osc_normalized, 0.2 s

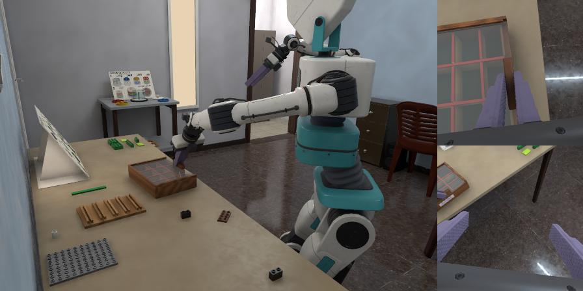R 351 -400 378, 68 3 -73, -7 -99 -11, 128. L 612 -80 71, 43 -39 -81, -66 -75 1, 14. Base. Camera 190 1133 553, 19 -93 -30, -98 -20 1

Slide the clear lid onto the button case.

[0.000, 0.000, 0.000, 0.000, 0.000, 0.000, -1.00, 0.008, 0.010, 0.000, -0.005, 0.005, -0.007, 0.45, 0.000, 0.000, 0.000]
